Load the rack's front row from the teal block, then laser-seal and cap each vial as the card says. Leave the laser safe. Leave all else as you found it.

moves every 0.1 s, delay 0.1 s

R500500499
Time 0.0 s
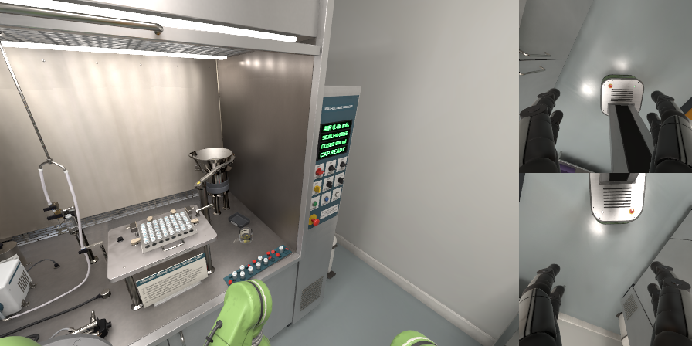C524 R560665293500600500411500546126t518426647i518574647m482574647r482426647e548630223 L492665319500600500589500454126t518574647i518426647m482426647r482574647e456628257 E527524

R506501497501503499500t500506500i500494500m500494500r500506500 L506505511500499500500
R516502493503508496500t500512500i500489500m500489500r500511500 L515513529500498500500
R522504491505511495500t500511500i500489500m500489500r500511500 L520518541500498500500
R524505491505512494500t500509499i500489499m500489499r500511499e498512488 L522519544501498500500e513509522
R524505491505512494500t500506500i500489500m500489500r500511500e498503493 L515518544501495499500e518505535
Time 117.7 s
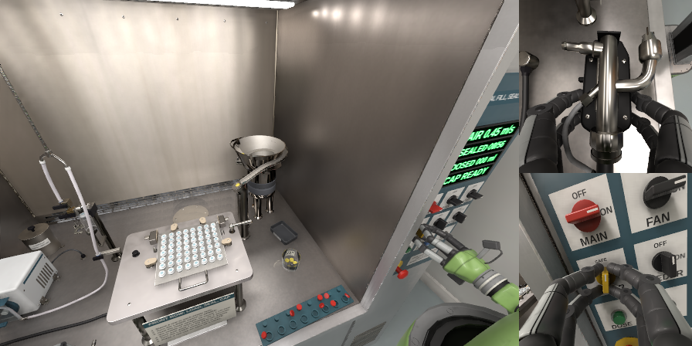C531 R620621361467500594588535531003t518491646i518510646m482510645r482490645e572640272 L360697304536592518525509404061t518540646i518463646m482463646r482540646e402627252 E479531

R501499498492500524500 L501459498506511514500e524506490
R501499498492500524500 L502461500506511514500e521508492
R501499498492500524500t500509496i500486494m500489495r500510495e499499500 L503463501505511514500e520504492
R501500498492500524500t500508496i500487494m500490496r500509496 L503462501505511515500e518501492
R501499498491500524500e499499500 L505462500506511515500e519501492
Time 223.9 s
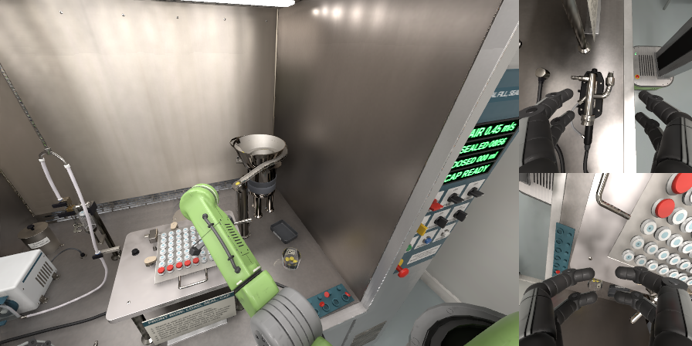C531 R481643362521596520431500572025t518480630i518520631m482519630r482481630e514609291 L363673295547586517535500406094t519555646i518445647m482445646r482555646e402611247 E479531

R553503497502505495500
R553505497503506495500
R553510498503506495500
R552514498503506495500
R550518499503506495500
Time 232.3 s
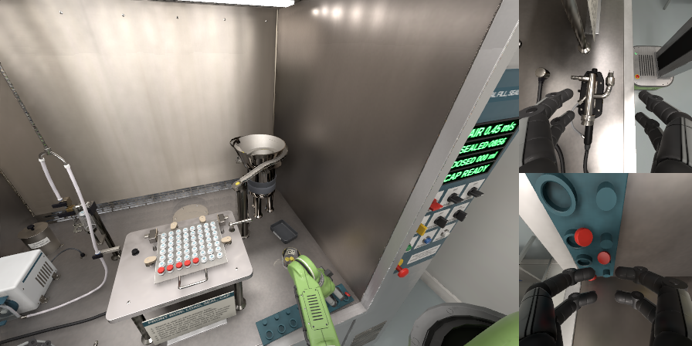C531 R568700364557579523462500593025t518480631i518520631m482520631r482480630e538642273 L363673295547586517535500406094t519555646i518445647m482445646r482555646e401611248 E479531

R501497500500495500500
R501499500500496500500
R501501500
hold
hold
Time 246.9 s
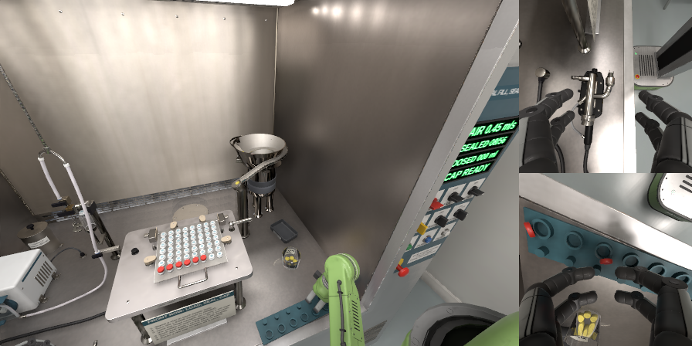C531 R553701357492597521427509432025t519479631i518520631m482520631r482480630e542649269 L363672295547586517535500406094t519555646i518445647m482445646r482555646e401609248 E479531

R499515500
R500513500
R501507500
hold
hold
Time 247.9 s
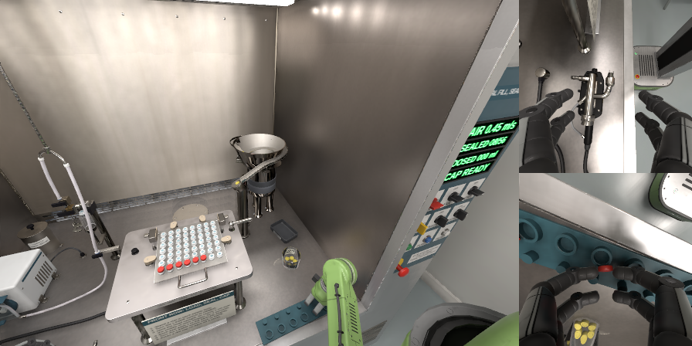C531 R553706358492597521427509432016t519484631i518516631m482515631r482485630e542650269 L363672295547586517535500406094t519555646i518445647m482445646r482555646e401609248 E479531

Rt499499499i500498499m500499499r500501499
Rt500501498i500495497m500497498r500503498
R501498499i500496497
R501494499t500504499i500495498m500496499r500504499
R501491500t500504498m500497499
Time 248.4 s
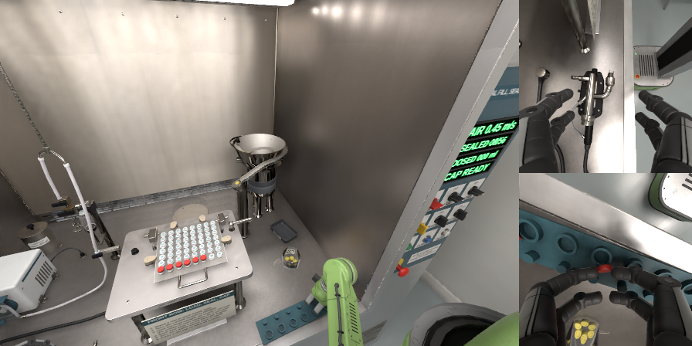C531 R553705358492597521427509432015t519484631i518515630m482511629r482489629e542650269 L363672295547586517535500406094t519555646i518445647m482445646r482555646e401609248 E479531

R501490500m500497499
R500492499
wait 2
R501500500
hold
R498490496500502501500
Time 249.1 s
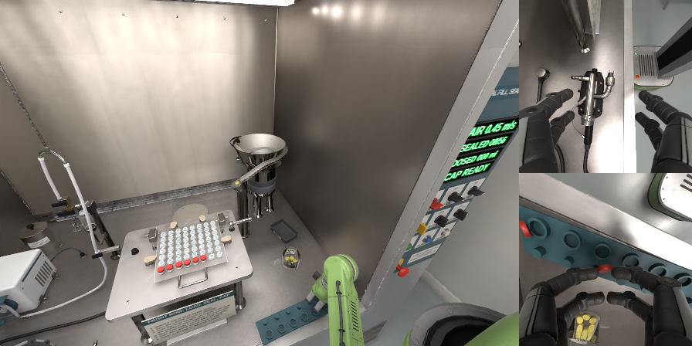C531 R553702358492597521427509432015t519485630i518515631m482509628r482491629e542650269 L363672295547586517535500406094t519555646i518445647m482445646r482555646e401609248 E479531

R494472489501505501500
R486461488501510501500t500503499i500494497
R476459493501514501500
R470460498502516501500
R468460500502517502500
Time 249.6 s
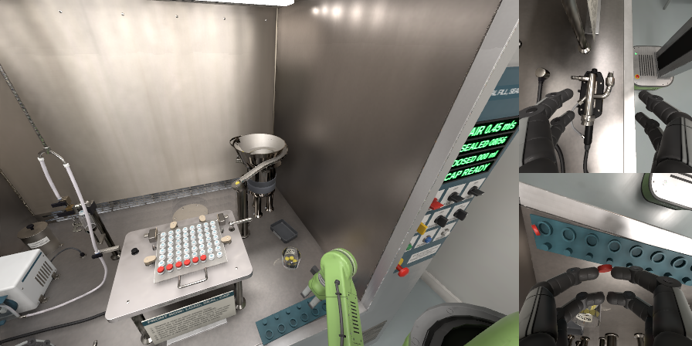C531 R545686354495597525416510446015t519484631i518515631m482509628r482491629e540645265 L363672295547586517535500406094t519555646i518445647m482445646r482555646e401609248 E479531

R468460500502517502500
R468460500502517502500
R468460500501517502500
R468460500501517502500
R467461500502517502500
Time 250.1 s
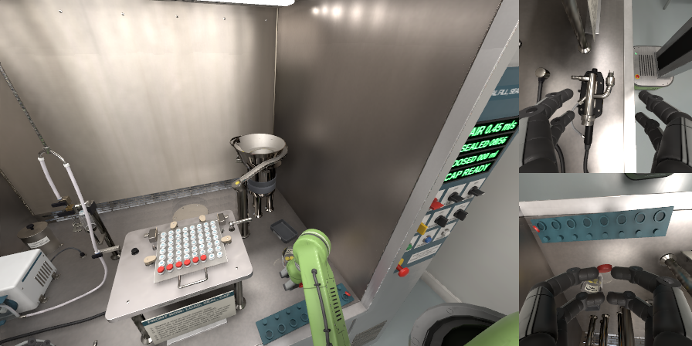C531 R527664355502596529403509476014t519484631i518515631m482509628r482491629e537636269 L363672295547586517535500406094t519555646i518445647m482445646r482555646e401609248 E479531

R466464501502517502500e488481517
R465467503502517502500
R463471504502517502500
R462476505502517502500
R461479506502517502500
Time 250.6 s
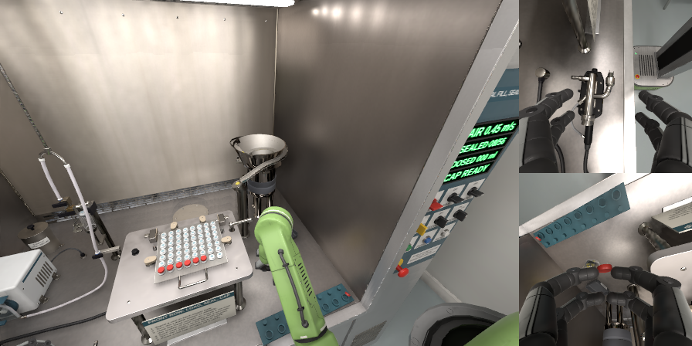C531 R507647356509595531401507509015t519484631i518515631m482509628r482491629e529625278 L363673295547586517535500406094t519555646i518445647m482445646r482555646e401610248 E479531

R460482507503517502500
R459486508503517502500
R457491510502517502500
R456494511503517502500
R455496512503517502500
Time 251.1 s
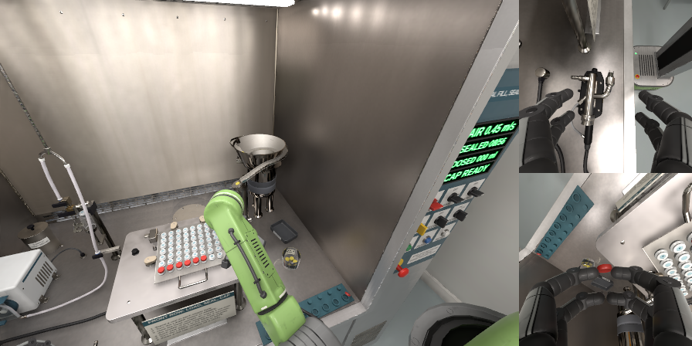C531 R484639362518594530409504541015t519484631i518515631m482509628r482491629e515612289 L363673295547586517535500406094t519555646i518445647m482445646r482555646e402610248 E479531

R455498513503517502500
R459504512503516502500e467486519
R468513509503512502500e474496515 Le499499501
R480515505502507502500e484502509
R493509502501503502500
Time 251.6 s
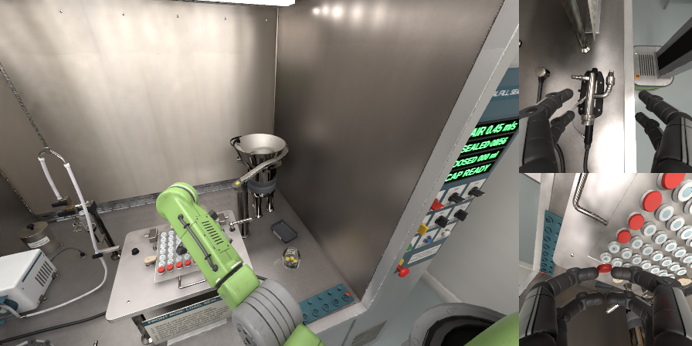C531 R463641367526593528424501565015t519484631i518515631m482509628r482491629e500605297 L364673295547586517535500406094t519555646i518445647m482445646r482555646e402609247 E479531

R501504500i499494497
hold
hold
hold
hold
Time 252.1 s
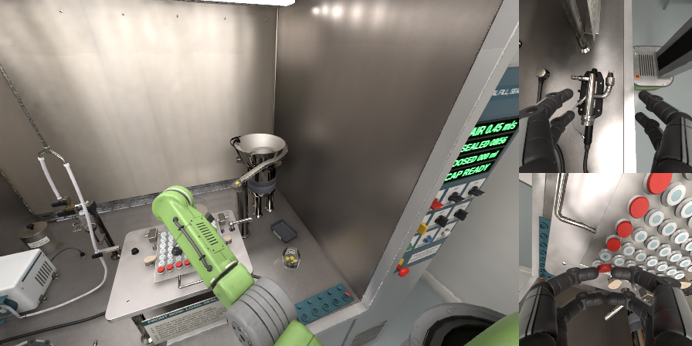C531 R462643368525593528425500566015t519484631i518515631m482509628r482491629e500605298 L363672295547586517535500406094t519555646i518445647m482445646r482555646e402609248 E479531

R503509503
R505517505i499494497
R504514503i499494497
R502507499i499494497
R500503497i499494497
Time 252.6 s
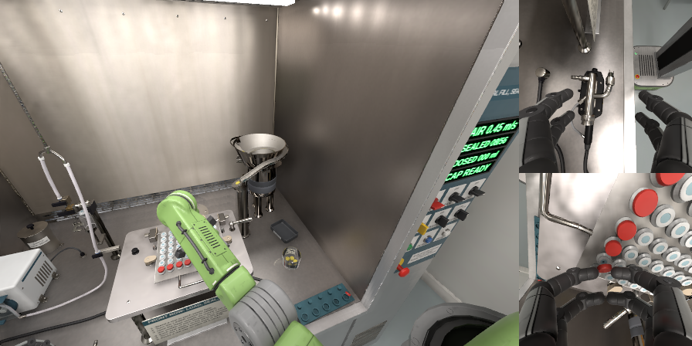C531 R463648369525593528425500566015t519484631i518515631m482509628r482491629e500609298 L364672295547586517535500406094t519555646i518445647m482445646r482555646e402609247 E479531

R499500496i499494497
R499500496i499495498m500501501r500499501
R499501497t500502499i499496498m500502501
R500502498i499496498
R501503499i498496498r500499500
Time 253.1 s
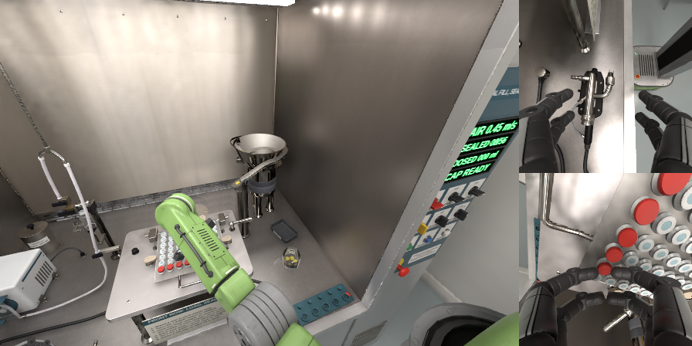C531 R462649368525593528425500566014t519484631i518515631m482509629r482490629e500609297 L364672295547586517535500406094t519555646i518445647m482445646r482555646e402609248 E479531

R501505499i498496498
R501506499i498496498
Rt500503499i498495498m500499499r500501499
R501504499i498495498m500498499
R501498499t500504499i498494499r500502499
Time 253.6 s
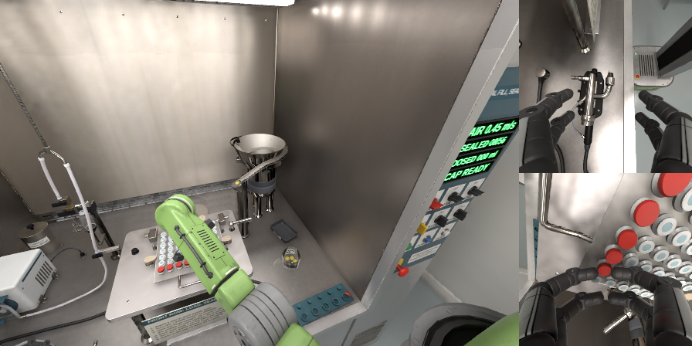C531 R461650368524593528425499566015t519484630i518514629m482510629r482490629e500609298 L363672295547586517535500406094t519555646i518445647m482445646r482555646e401609248 E479531

R501493499i498495498
R501493499i498494498
R502495499t500503499i498496498m500501501r500499501
R502497499i498497498m500502501r500498501
Ri498497499
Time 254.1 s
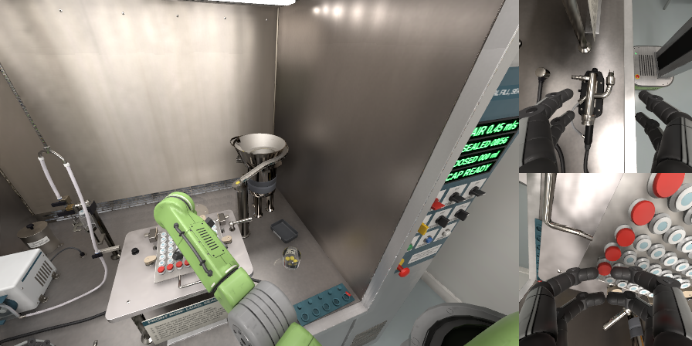C531 R462648368524593528425500566014t519484631i518514631m482509628r482491629e500608297 L364672295547586517535500406094t519555646i518445647m482445646r482555646e402609247 E479531

Ri498496498
Ri498496498
Ri498496498
Ri498496498
Ri498496498
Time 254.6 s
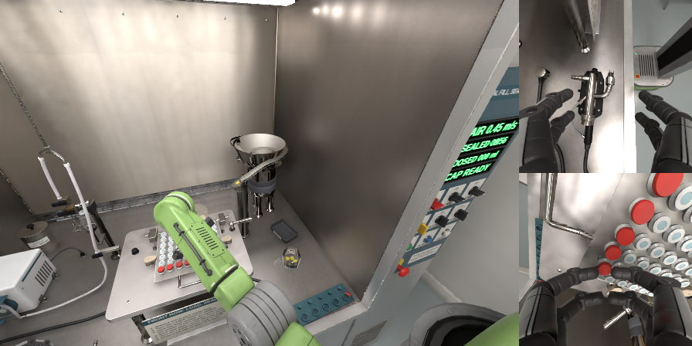C531 R461648368525593528425500566014t519485631i518515631m482510629r482490629e500608297 L364672295547586517535500406094t519555646i518445647m482445646r482555646e402609247 E479531

Ri498496498
R502499499i498496498
R503499499i498496498
Ri498496498
Ri498496498
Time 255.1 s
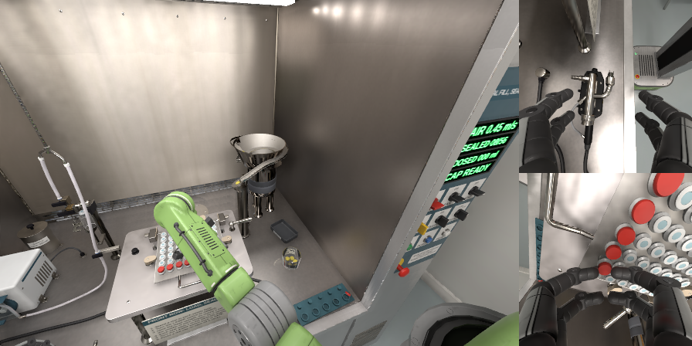C531 R462647368524593528425500566014t519485631i518515631m482511629r482490629e500608297 L364672295547586517535500406094t519555646i518445647m482445646r482555646e402609247 E479531

Ri498496498
Ri498496498
R501501499i498496498
R501504499i498496498
R501505499i498496498
Ri498496498
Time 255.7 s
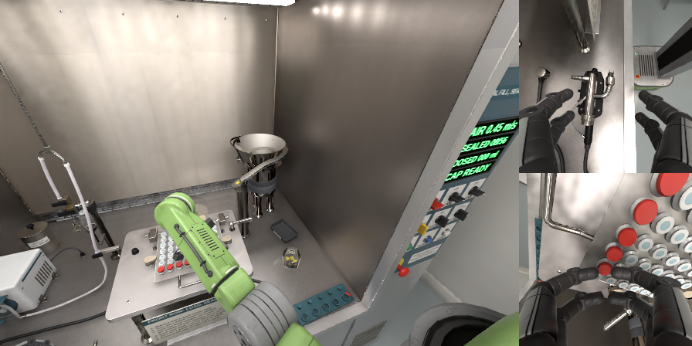C531 R462649368525593528425500566014t519485631i518515631m482511629r482490629e500609297 L364672295547586517535500406094t519555646i518445647m482445646r482555646e402609247 E479531

R502500499i498496498
Ri498496498
Ri498496498
Ri498496498
R501500499t500501499i499498499
R501501499t500501500i500499500
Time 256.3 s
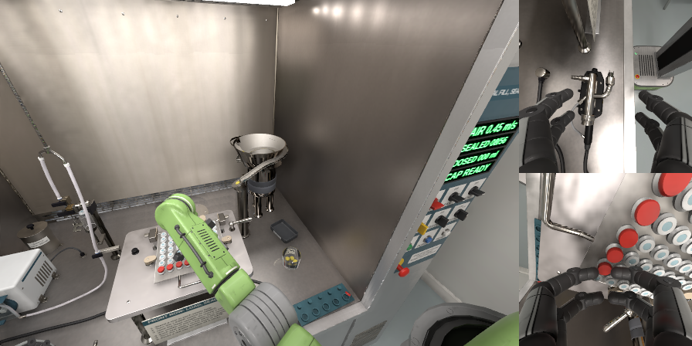C531 R462649368524593528425500566014t519484631i518515631m482511629r482490629e500609297 L364672295547586517535500406094t519555646i518445647m482445646r482555646e402609248 E479531

Rt500499500i500501500m500501500r500499500
R502500499t500498500i500502500m500502500r500498500
R502498499t500497500i500503500m500503500r500497500
R501495500t500496500i500504500m500504500r500496500
R509488498501501501500t500492500i500508500m500510501r500489501
